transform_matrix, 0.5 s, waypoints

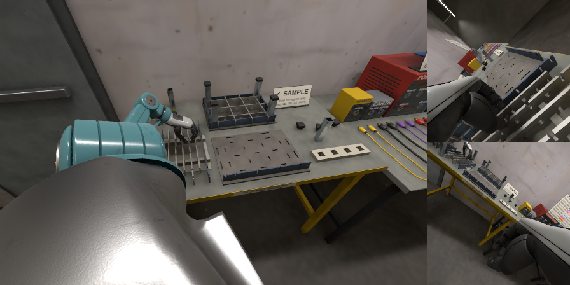R 462 -318 225, 0 1 -100, 50 87 1, 13, tips 15 33 124, 21 61 125, 5 60 125. L 252 616 83, 14 -4 -99, -94 30 -14, 14, tips 15 -31 124, 21 -61 125, 4 -61 125. Base. Head 62 44. Camera 80 72 607, 34 63 -70, 88 -48 0
right matrix: -0.866 0.501 0.004 0.462 0.501 0.866 0.006 -0.318 -0.001 0.007 -1.000 0.225; gripper: 0.013; thumb: 0.015 0.033 0.124; index: 0.021 0.061 0.125; middle: 0.005 0.060 0.125
left matrix: -0.305 -0.942 0.138 0.252 -0.952 0.302 -0.038 0.616 -0.006 -0.143 -0.990 0.083; gripper: 0.014; thumb: 0.015 -0.031 0.124; index: 0.021 -0.061 0.125; middle: 0.004 -0.061 0.125
base: 0.000 0.000 0.000
head: 1.075 0.769

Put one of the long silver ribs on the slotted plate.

right thumb: 0.015 0.033 0.125; index: 0.020 0.061 0.125
left matrix: -0.312 -0.940 0.137 0.250 -0.950 0.310 -0.040 0.614 -0.005 -0.142 -0.990 0.058; gripper: 0.004; thumb: 0.016 -0.041 0.122; index: 0.021 -0.055 0.124; middle: 0.004 -0.058 0.125
